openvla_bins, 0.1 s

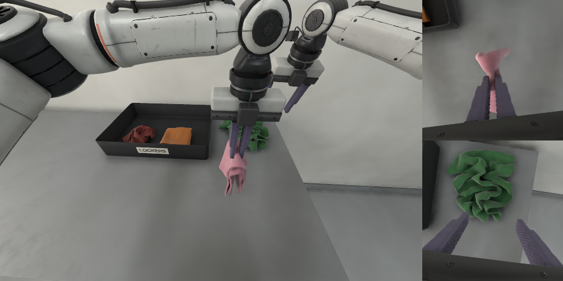R 228 -120 515, -4 54 84, 100 7 0, 91. L 67 32 368, 1 72 70, 100 4 -5, 10. Base. Head 6 43. Camera 475, 0 -73 -68

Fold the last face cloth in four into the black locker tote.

128 128 128 128 128 128 181 123 118 127 130 128 128 11 128 128 128 128 128
